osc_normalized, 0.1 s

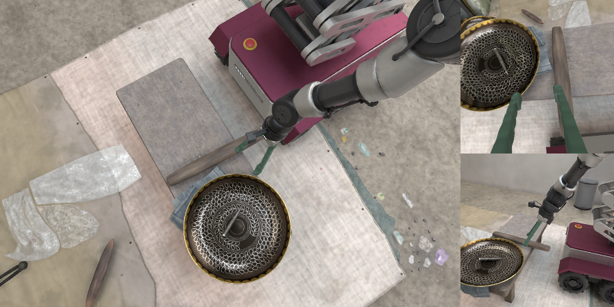R 492 257 92, 44 3 -90, 7 -100 0, 71. Camera 660 408 1023, -14 -21 -97, -83 56 0

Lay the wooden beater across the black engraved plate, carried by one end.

[-0.102, -0.093, -0.010, 0.001, 0.013, -0.064, -0.57]
